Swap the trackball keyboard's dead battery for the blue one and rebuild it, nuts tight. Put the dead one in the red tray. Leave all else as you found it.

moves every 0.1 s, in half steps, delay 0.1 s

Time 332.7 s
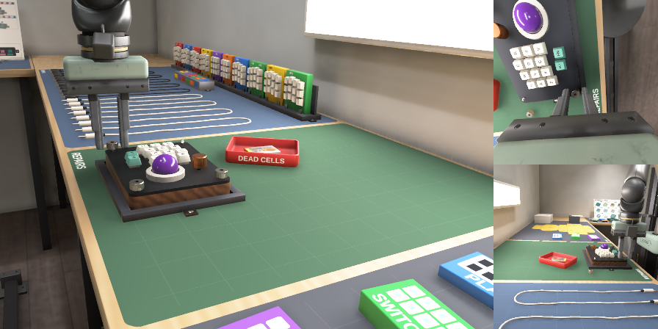C519 R454550406500600500418500443024e448424346

R501500502500384500500
R500500500500386500500
R500500500500386500500e543518483
R500500500500384500500
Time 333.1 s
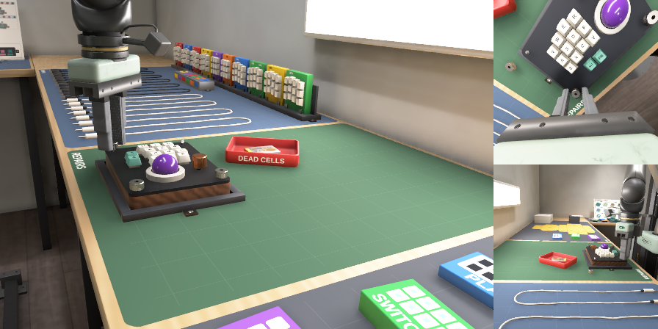C519 R454550406500600500493500400024e457427342

R500500500500384500500
R500500500500384500500
R500500500500384500500e545528482
R500502500502392499500
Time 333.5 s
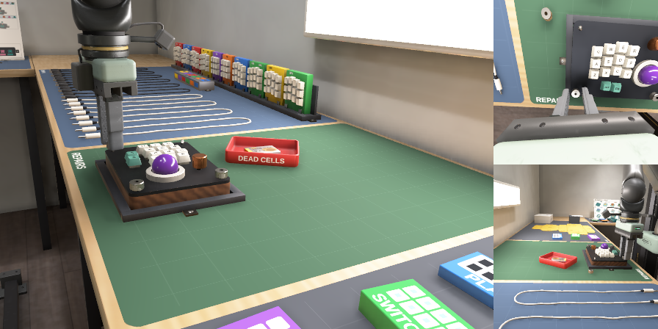C519 R454550406500600500574500432024e467433338

R500502500502434499500
R500500500500478500500
hold
hold
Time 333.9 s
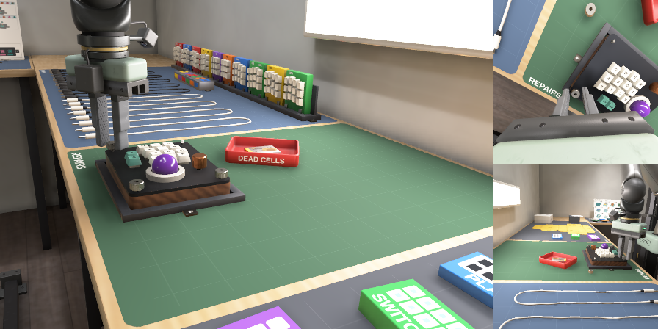C519 R454550406500600500590500457024e470435337

R498500501500552500476
R498500501500600500500
R500500500500614500500
R500500500500616500500e462478514
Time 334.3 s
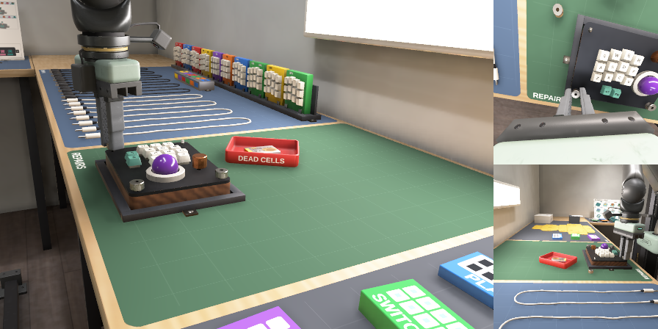C519 R454550406500600500550500413015e463430340

R500500500500616500500
R499500498500618500500
R499500498500616500500
R497500499500616500500
